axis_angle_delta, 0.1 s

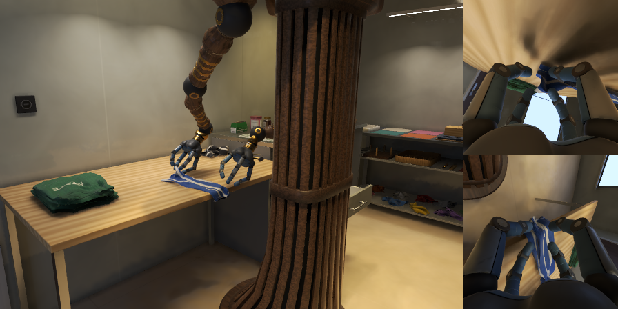R 319 24 851, 0 72 -70, 71 49 51, 52, tips 0 -36 179, 36 0 179, 0 36 179, -36 0 179. L 668 71 852, -1 72 -69, -34 -65 -68, 53, tips 0 36 179, 37 0 179, 0 -36 179, -37 0 179. Base. Camera -752 1102 1319, 68 -70 -22, -71 -70 0

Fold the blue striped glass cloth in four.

right position: -0.1 -1.1 0.8; rotation: -0.68 -0.73 0.06 0.3; gripper: 5.6; thumb: 0.0 -0.2 0.0; index: 0.2 0.0 0.0; middle: 0.0 0.2 0.0; ring: -0.2 0.0 0.0
left position: 0.0 -1.0 0.7; rotation: -0.79 -0.61 0.01 0.3; gripper: 5.6; thumb: 0.0 0.0 0.0; index: 0.1 0.0 0.0; middle: 0.0 -0.1 0.0; ring: -0.1 0.0 0.0
base: 0.0 0.0 0.0
